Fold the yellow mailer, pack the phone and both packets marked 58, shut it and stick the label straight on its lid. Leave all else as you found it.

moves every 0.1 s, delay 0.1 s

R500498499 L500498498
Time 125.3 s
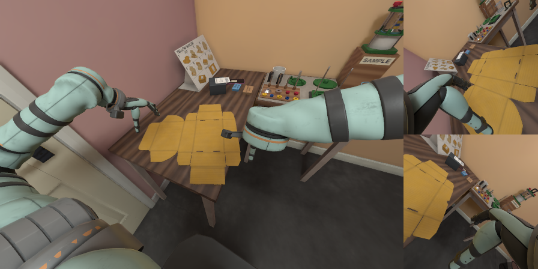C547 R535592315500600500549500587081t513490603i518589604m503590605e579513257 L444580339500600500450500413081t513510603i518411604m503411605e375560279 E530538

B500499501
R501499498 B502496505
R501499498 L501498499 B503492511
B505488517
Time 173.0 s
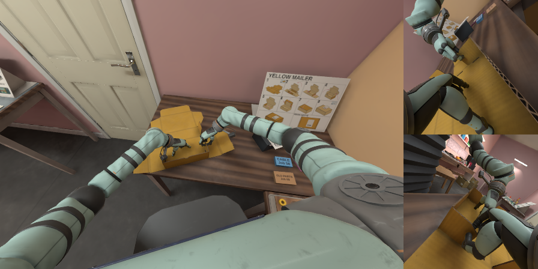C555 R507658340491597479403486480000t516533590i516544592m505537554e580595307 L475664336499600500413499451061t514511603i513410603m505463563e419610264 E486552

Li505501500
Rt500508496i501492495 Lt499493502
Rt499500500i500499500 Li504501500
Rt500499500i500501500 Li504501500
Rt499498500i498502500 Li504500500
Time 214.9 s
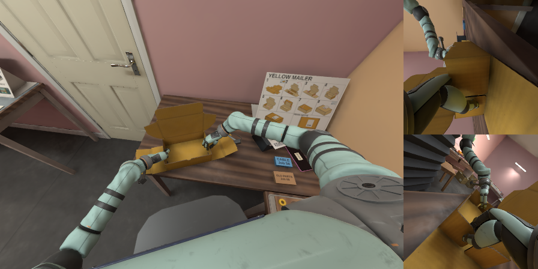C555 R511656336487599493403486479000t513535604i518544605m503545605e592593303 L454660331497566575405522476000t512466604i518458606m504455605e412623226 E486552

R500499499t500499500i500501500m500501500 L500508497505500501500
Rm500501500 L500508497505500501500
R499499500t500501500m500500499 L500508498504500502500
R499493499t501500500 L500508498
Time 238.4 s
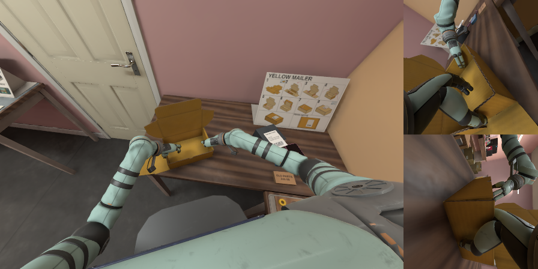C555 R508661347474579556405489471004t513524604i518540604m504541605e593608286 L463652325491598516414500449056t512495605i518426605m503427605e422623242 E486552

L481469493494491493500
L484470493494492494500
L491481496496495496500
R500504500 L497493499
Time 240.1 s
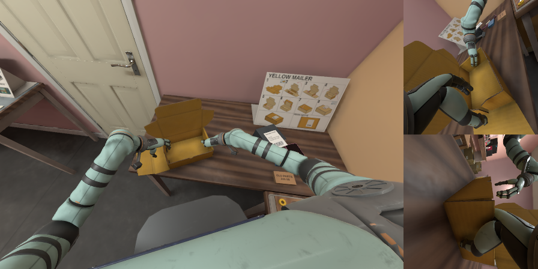C555 R508661347474579555405489471004t512524603i518540604m502541605e593608285 L452641319506600503429507430056t512495605i518426605m503426605e402616235 E486552

L458503475491473481500e492503450
L461503474491473482500e497502451
L463504474491473482500e499500453
L463505474491473482500e502498455
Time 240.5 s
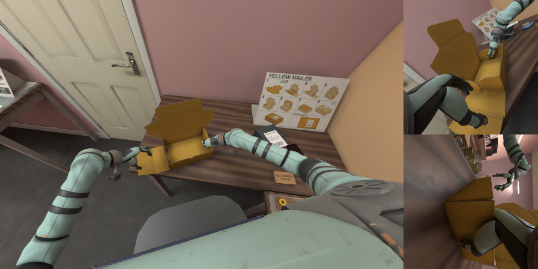C555 R508661347474579555405489471004t512524603i518539604m502541605e594608286 L435643308535594499466511407056t512495605i518426605m503426605e400617214 E486552

L465508475491473483500e506498458
L473521479492476484500e514502467
L483534485493481487500e520507478
L492539493496489493500e520509492
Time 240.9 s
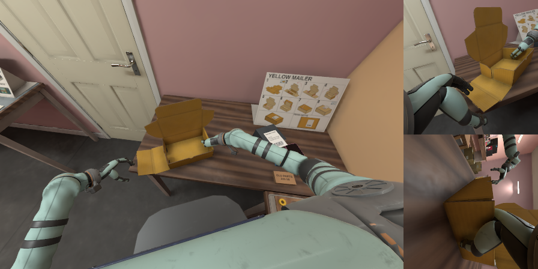C555 R508661347474579556405490471004t512524603i518539604m502541605e594608286 L422649298557582505505503400056t512495605i518426605m503426605e406618200 E486552

L501537500e517509502
L516523508e516510508
L527506514500501502500e514509512
L525486515501506506500e503504513
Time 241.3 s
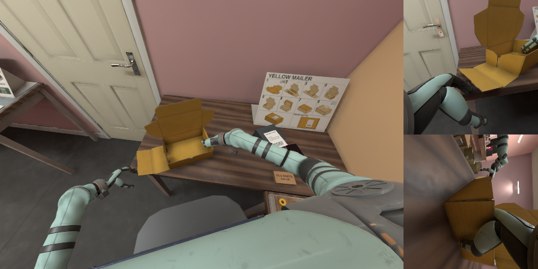C555 R508661347474579556405490471004t512524603i518539604m502541605e594608286 L425662299560580507511500401056t512495605i518426605m503426605e413622202 E486552

L518470515504512510500e490498516
L515464516509520515500e481495521
L514465516512525516500e479493524
L509478510508517510500
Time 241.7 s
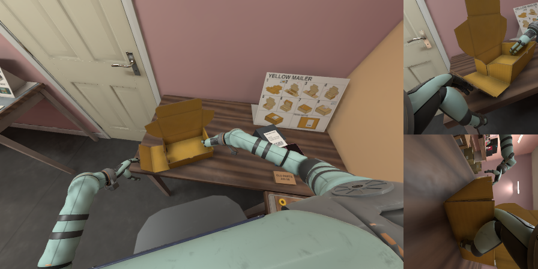C555 R508661347474579556405489471004t512524603i518539604m502541605e593608286 L432651305546589503488510401055t512495605i518427605m503426605e406620211 E486552

L503492504503506504500
hold
hold
R500506500 L512488513510515504500
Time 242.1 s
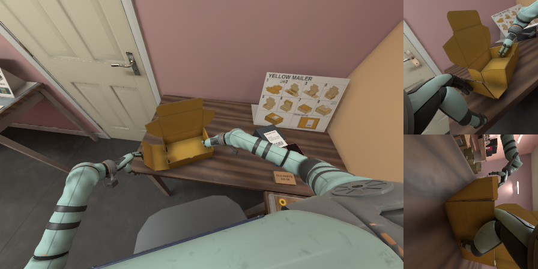C555 R508661347474579555405489471004t512524603i518539604m502541605e593608286 L434647307540591503477514404055t512495605i517427605m503426605e405620212 E486552

R500507500 L525479526521529509500
R500507500 L532482531525531508500e504502536
R500507500 L537490530524530504500e513505536
L539500528520528502500i501497500e515503538
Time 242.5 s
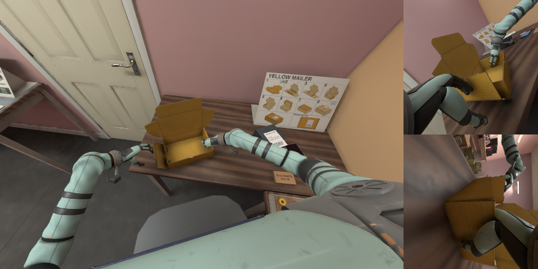C555 R508661347474579555405489471004t512524603i518539604m503541605e594608286 L445641318535592516441535427055t512495605i518428605m503426605e406620227 E486552

L537508526515525503500e516501540
L529513521509519510500i500497499
L521515516504512518500
L514513512500507524500
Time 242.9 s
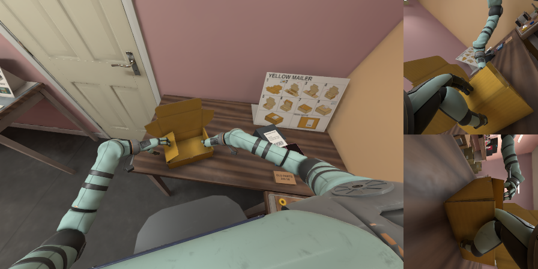C555 R508661347475579555405490471004t512524603i518539604m502541605e593608286 L458645328532592522417539459056t512495605i518426605m503427605e411619242 E486552

L509511508499503526500i500501500
L504506505500501518500
Li500502501
hold
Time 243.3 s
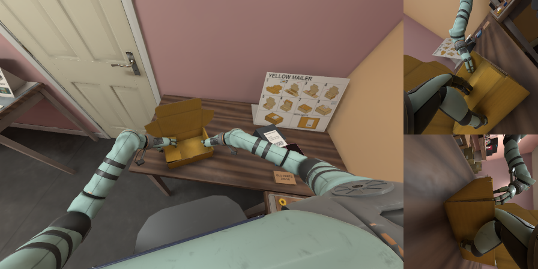C555 R508661347475579555405489471004t512524603i518539604m502541605e593608286 L461649331505598521408512463056t512495605i518426605m504426605e411617249 E486552

hold
L501508498502503503500t500497500i500504500m500503500
L502515496504505506500t500492500i500509500m500508500
L501514497506503506500t500488500i500512500m500512500
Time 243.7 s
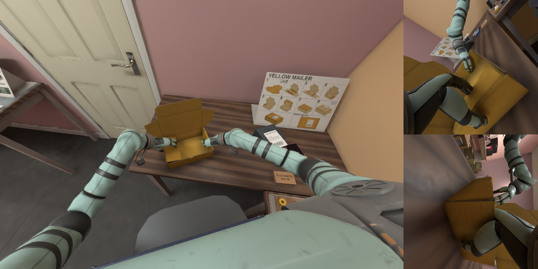C555 R508661347475579555405490471004t512524603i518539604m502541605e593608286 L461651330503597523406510466054t512494605i518427605m504427605e412617247 E486552

L499512499509501506500t500489500i500498500m500512500e507508487
L498510500510500507500t500501500i501500500m500503500e508508486
L497508501510499507500t501495499i500503499m500498499
L497506502510499506500t501495499i500507499m500497499
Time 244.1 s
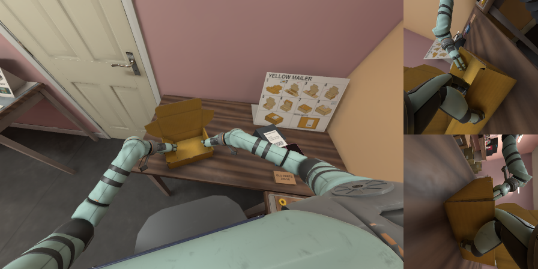C555 R508661347475579555405490471004t512524603i518539604m502541605e593608286 L460656330493593536405505469041t512487605i518431605m504437606e415621242 E486552

L497506502510500506500t501493499i500507499m500501499
L497504501510500506500i500506500m500503500
L497502501510500506500t500495500i499507500m500504500
L497501502510500507500t500494500i499507500m500504500
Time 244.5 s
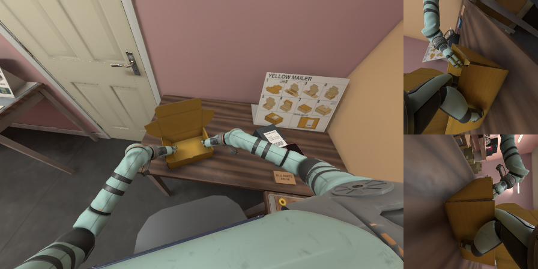C555 R508661347475579555405490471004t512524603i518539604m502541605e593608286 L458658331485586549405502469032t513482604i518436605m504437605e416623237 E486552

L496501502509499506500t500493499i499508499m500504500
L497505501505499504500t500492499i500508499m500504500
L499509501t500492498i500509498m500505499
L500511501500500500500t501492498i500510498
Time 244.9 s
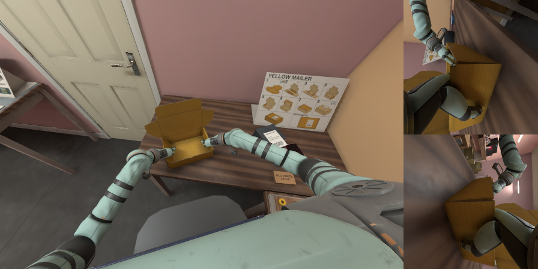C555 R508661347475579555405490471004t512524603i518539604m502541605e593608286 L457659331479579558405498468022t513476604i518441605m504442605e417624234 E486552

L500512502t502490497i500509498m500504499
L500513502t503488497i500506499m500503500
L500513502t503487497i500506499m500503500
Lt504486496
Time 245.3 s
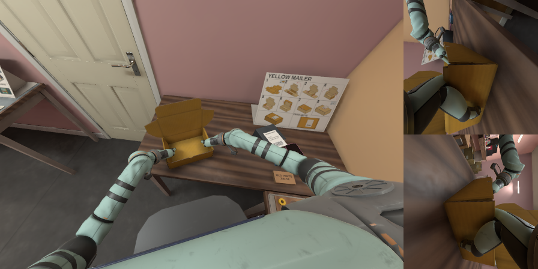C555 R507661348474579556405489471004t511524603i518539604m502541605e592609287 L457661332479579557405498467016t510476603i517449603m504446604e418624235 E486552

L499510502t504485496i500505499m500502499
L497504502503501495500t505484495
L496498501505502491500t505483495i500505498m500502499
L495498500506502489500t505480494i500508497m500504499e487497490
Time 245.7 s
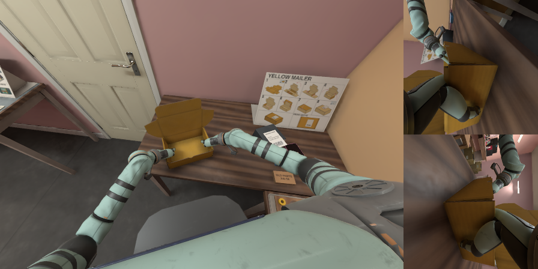C555 R507661348474579555405489471004t511524603i518539604m502541605e593608287 L457661331481580557406502467014t510475603i518450604m504448603e416623234 E486552

L494499500506502488500i499510496
L495500500t503479493i499511496m500505499
L496501500503502496500t502478492i499512496m500506499
L497503500t502478491i500513495m500507498
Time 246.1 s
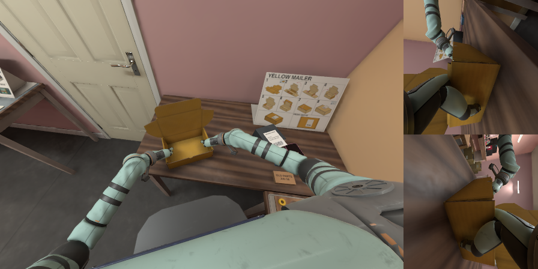C555 R507661347475579555405489471004t512524603i518539604m502541605e593608286 L456660331489579560407513467010t512473603i517450604m504449604e414623231 E486552

R500507500 L498506500t501483494i500510496m500505498
L499507500t501494498i500503499m500501499
L499508501t501501500i499497500m500498500
L499510501t501501500i500496500m500497500
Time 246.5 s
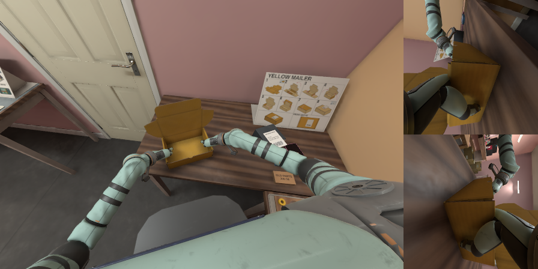C555 R507661348475579555405489471004t512524603i518539604m502541605e592609287 L456660332490579560407514466010t511474604i518452604m503451604e414623232 E486552

L499511501t501501500i499496500m500496500
L499512501t501501500i500497500m500497500
L499513501t501505500i500494501m500493501
L499514501t502508500i500490501m500490501
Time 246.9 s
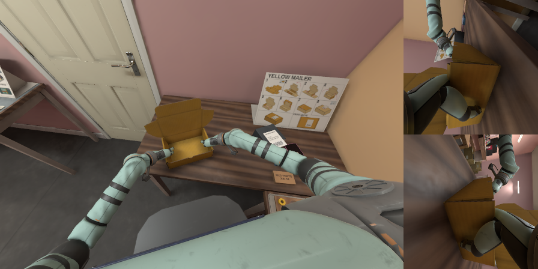C555 R507661348475579556405490471004t511524603i518539604m502541605e592609287 L457661332491579560407515467019t511477604i517446604m503446604e413623233 E486552

L499514501t502508500i500489501m500492501
L499512501i500493501
L499512501t500501500i500499500
hold
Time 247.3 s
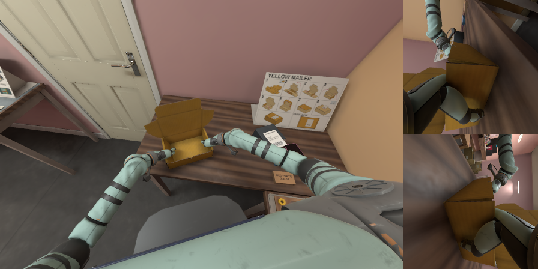C555 R507661348475579556405490471004t511524603i518539604m502541605e592609287 L457662332492580560407515467036t513485604i518436605m503438605e414623233 E486552

Li500502500
hold
hold
L499506502t500496500i500505500m500504500
L499502502
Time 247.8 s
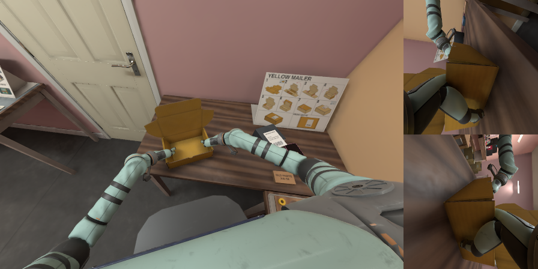C555 R507661348475579555405490471004t512524603i518539604m502541605e592609287 L457662332492580559407515468033t513484604i518438605m503438605e414623233 E486552

L499500501i500505500m500504500
L498499501t500497500i500505500m500504500
L497499500t500497500i500503500m500504500
L497499500i500499500m500504501
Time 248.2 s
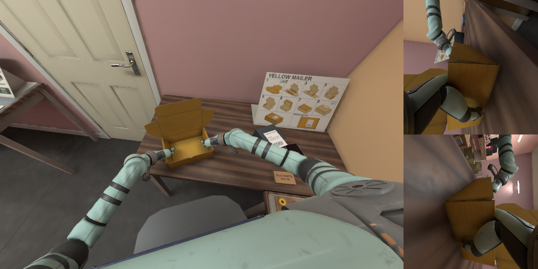C555 R508661347475579555405490471004t512524603i518539604m502541605e593608286 L457660332492578562406515468024t513480604i518443606m503443605e413623232 E486552

L496500500t500497501i500499500m500504501
L496500499t500497501m500499500
L496500499t500496500m500500499
L496501500t500495500
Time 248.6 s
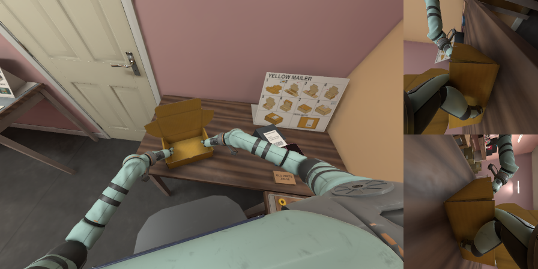C555 R507661347475579555405489472004t512524603i518539604m502541605e593608286 L456660331491578562406515468022t513477605i518442606m503443606e413623231 E486552

Lt500494500
L497501500t500499500i500502500
L497501500501502499500t500490497i500509498m500505499
Lt502480492i499516495m500509497
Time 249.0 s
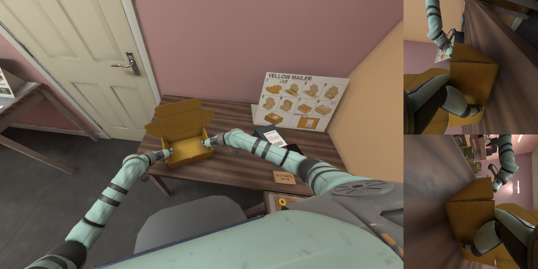C555 R507661347475579555405489472004t512524603i518539604m502541605e593608286 L456660331491578562406515468019t513474605i518443606m503443605e412623231 E486552

Lt503473488i499519493m500510496
Li499516494
L499504500t503474488i500515495m501509497
L499506500i500513495m501507497
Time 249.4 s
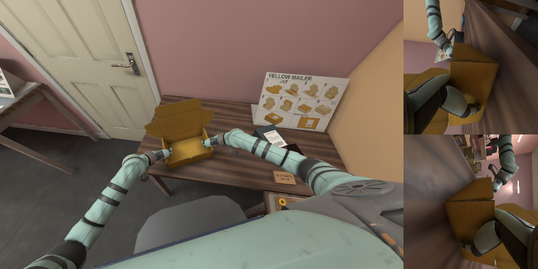C555 R507661347475579555405489472004t512524603i518539604m502541605e593609286 L456660331491578561407514468011t513472604i517449604m503448604e412623231 E486552

L499508500
L499511500t502480492i499509497m500505498
L500512500t501493498i500503499m500502500
L500512500t501500500i500499500m500499500
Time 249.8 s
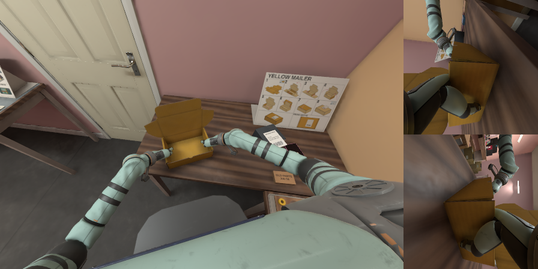C555 R507661348475579556405490471004t512524603i518539604m502541605e592609287 L456660332491579561407515467011t512473604i517449604m504448604e412623232 E486552

L500513501t501501500i500498500m500498500
L500513501
Li500499500
Li500501500m500501500
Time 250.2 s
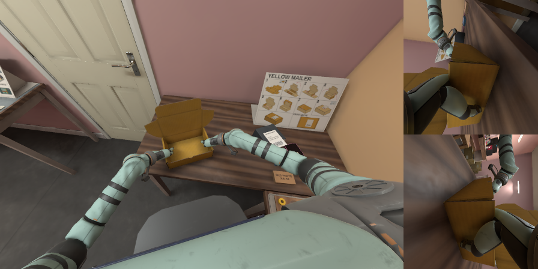C555 R507661348475579556405490472004t512524603i518539604m502541605e592609287 L456661332493579560407516468016t512476604i517447604m504446604e412622233 E486552

Lm500501500
Lt502497499
Lt503497499
hold
Lt503496499
L498507501
L498502501t502499500i500500501m500501501
L498500501t501501501i500502501m500503501
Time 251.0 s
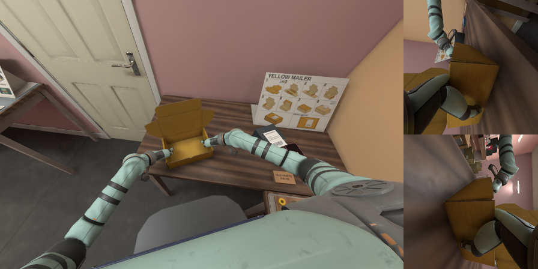C555 R507661347475579555405490472004t512524603i518539604m502541605e593609287 L456660332492580560406515468015t512475604i517448604m504447604e412622233 E486552

L498498501m500504501
L498499501i500503500m499500500
L497499500t500490497i500506498m500503498
Lt502479492i500513494m500506496e499500498
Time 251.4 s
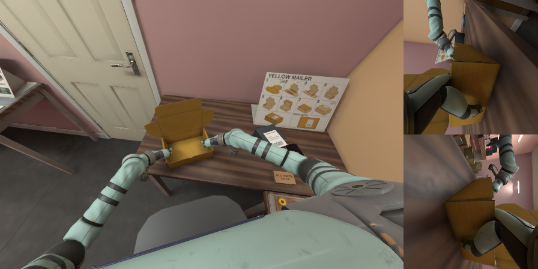C555 R508661347475579556405490472004t512524603i518539604m502541605e593608286 L456660331492578562406515469015t513476605i518449606m503448606e411622232 E486552

L498500501t503473488i499518492m501510495
hold
Lm500508497
Lt502477490
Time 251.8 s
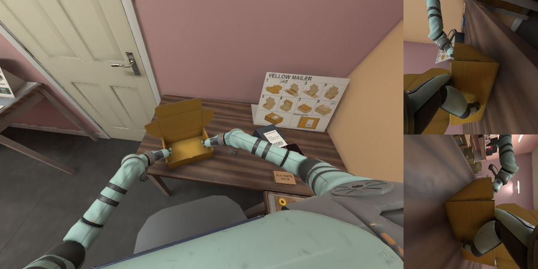C555 R508661347475579556405490472004t512524603i518539604m502541605e593608286 L456659331492578562406515469004t513470603i517454604m504452604e412622231 E486552

hold
hold
hold
L499502501
L499505501
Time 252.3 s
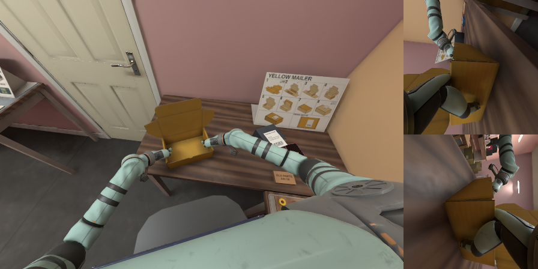C555 R508661347475579556405490472004t512524603i518539604m502541605e593608286 L456660331491578562406515468004t513470603i517454604m503452604e412622231 E486552

L499508500500502500500
L499510500500502501500
L499511501500502503500
L499513501500502503500
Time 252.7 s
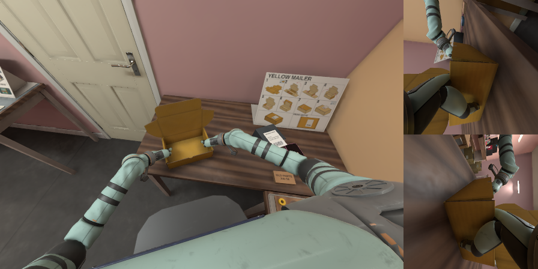C555 R507661348475579556405490472004t512524603i518539604m502541605e593609287 L455660332490579561406512468004t511470603i517454604m503452604e412622233 E486552

L499513501500501502500
hold
hold
hold
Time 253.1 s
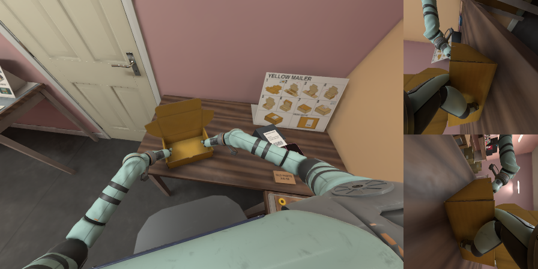C555 R507661348475579556405490472004t512524603i518539604m502541605e593609287 L455661332489579560406511468004t510469603i517454604m503452604e413623233 E486552

R500504501 L499506501502502501500
R500501501502500501500 L499502502
R500501498502502501500 L498502503502504500500
R499501495501505501500 L497502504501506500500
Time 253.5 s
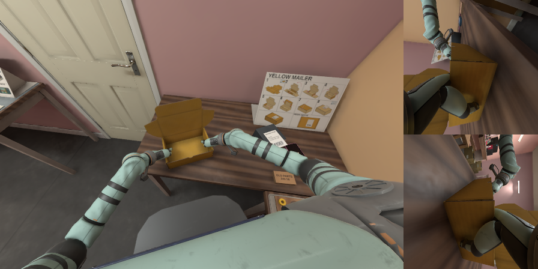C555 R508661346476579556404490473004t512524603i518539604m502541605e594609285 L455660331490579561405510471004t511469603i517453604m503452604e411622232 E486552

R499502491501506501500 L496502505501508500500
R499501490501507501500e500509484 L495502506501508500500
R498501492501506500500e499509485 L495502505501507500500
R498501494501504501500e497508487 L496502503501506499500
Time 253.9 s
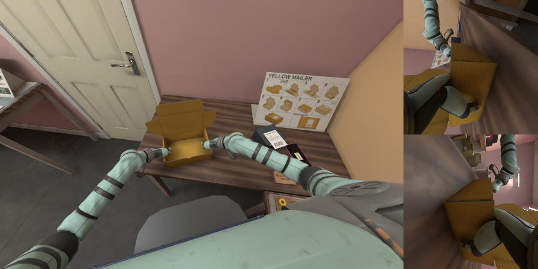C555 R508661343481579558402490483004t512524603i518539604m502541605e593612279 L454660333495579561403510480004t511469603i517453604m503452604e406618237 E486552

R499501496501502501500e499505491
Re500502496 L498502501
L499502500501501500500
L499502500
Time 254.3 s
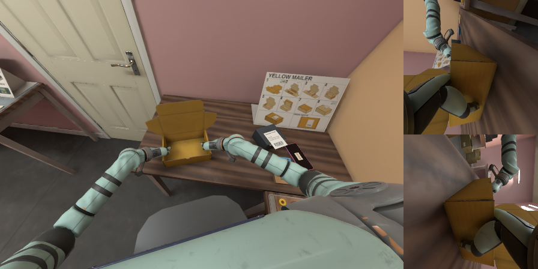C555 R507661342482579559402489485004t512524603i518539604m502541605e593614277 L454660334497579562402510482004t511469603i517453604m503452604e405617238 E486552

hold
hold
L500502500e490492506
Le478481513
Le475476518
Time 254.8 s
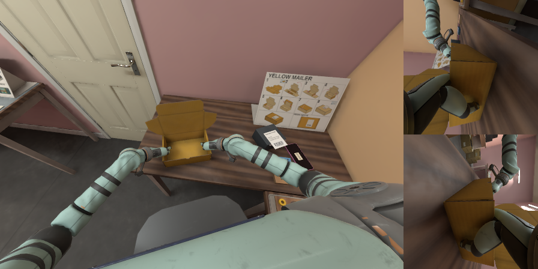C555 R508661343482579559402490485004t512524603i518539604m502541605e593614277 L454660334497579562402510482004t512469603i517453604m503452604e400613241 E486552

Le477475519
Le481475520
L499502500e487480516
Le494489508
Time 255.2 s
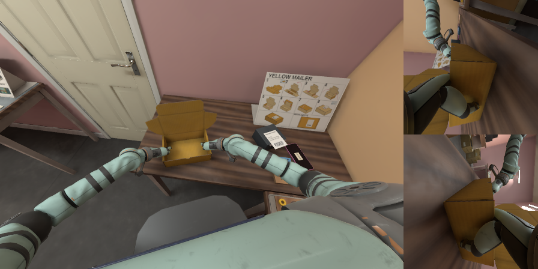C555 R508661342482579559402490485004t512524603i518539604m502541605e593614277 L454660334497579562402510482004t512469603i517453604m503452604e392604248 E486552

hold
Lt503479490
hold
Rt502523492i498487493m502490495 Lt502482492i500512495m501506497
R500502500t502521493i498488494m502491496 L499501500t501492497i500505498m500503499
Rt502520493i498489494 L499499500t500501500i500499500m500499500
Rt502519494i498489495 Lt500501500
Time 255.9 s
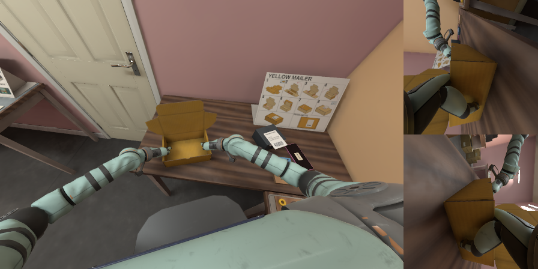C555 R508661343482579559402489485004t512523603i518539604m502541606e593614277 L454660334497579562402510483006t512470603i517452604m503451605e392603249 E486552

R500503500i498490495m503492495 L499499500t500502500i500499500m500498500
Rt501518494 L500499499t500502500i500498500m500498500
Lt500502500i500498500m500497500
Rm498493496 Lt500502500i500498500
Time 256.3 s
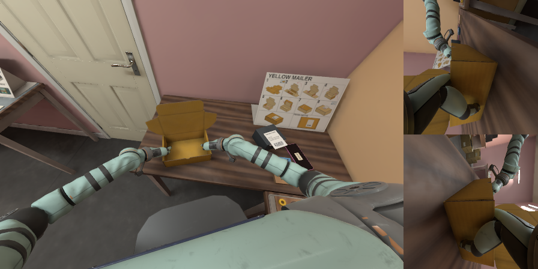C555 R508661343482579559402489485004t512523603i516539604m507540605e593614277 L454660334497578562402510483011t512472603i517450605m503448605e392603249 E486552

L499499499t500502500i500498500m500498500
L500490499t500508501i500492500m500493500
L500477498t501510501i500490500m500491500
L501461496499497498500t501509501
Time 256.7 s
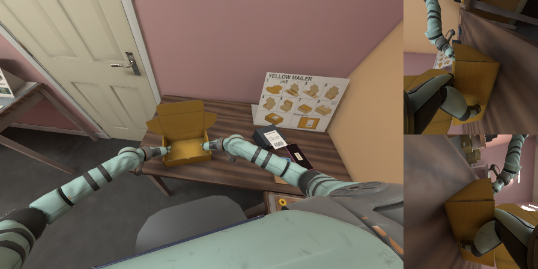C555 R508661342482579559402489485004t512523603i516539604m504540605e593614277 L454655333497578562402510483023t512478604i517443605m503442605e391602248 E486552

L502449494497492495500i501494501
L500448497494484490500
L498453503491476486500
L496456509490471484500t500501500
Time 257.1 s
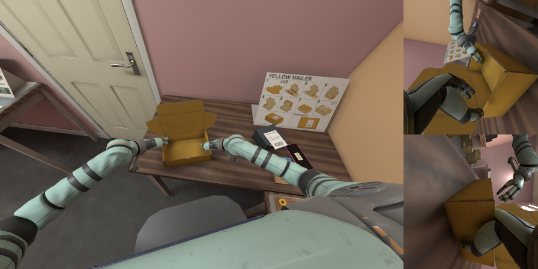C555 R508661343482579559402489485004t512523603i516539604m504540605e593613277 L453635332495584554411521460033t512483604i518437606m503438605e390604244 E486552

L494457512490469483500
L493459513490469483500e522515510
L492459514490469483500
L492459514490470483500
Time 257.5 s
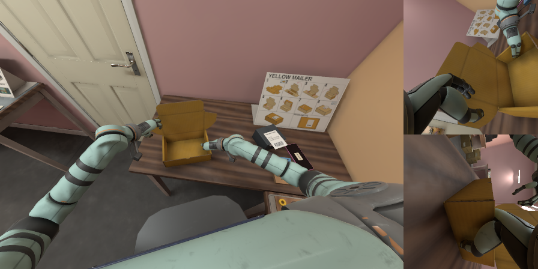C555 R508661342482579559402489485004t512523603i516539604m504540605e593613277 L450617337497593538446530421033t512484604i518437606m503438605e399609248 E486552

L493458515490470483500
L495459516490469483500
L499460517490470483500
L512467520491474486500
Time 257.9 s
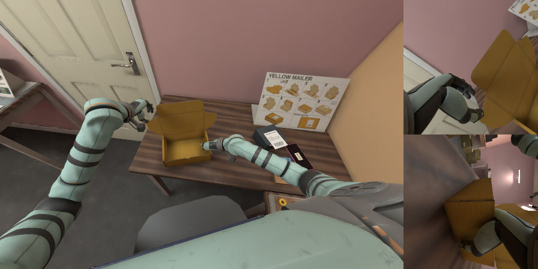C555 R508661342482579559402489485004t512523603i516539604m504540605e593613277 L448599344508597524495524403033t512484604i518437606m503438605e409606263 E486552

L527478524493480489500t500499501i500502500m500501501
L536496520496488493500t500496501i500506500m500504501
L538514513t500495500e521498511
R500502499 L526515506500499500500t500494500i500506500m500506500e507499504
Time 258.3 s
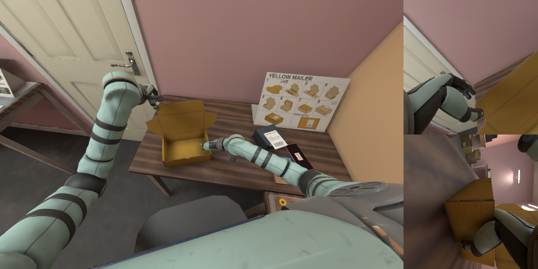C555 R507661342482579559402489485004t511523603i516539604m504541605e593613277 L461597352515597519517516403027t512481605i518442606m503441606e422603274 E486552

Lt500494500i500506500m500506500
L501500499i500506500m500506500
Lt500495500i500506500m500506500
Lt500495500i500506500m500506500
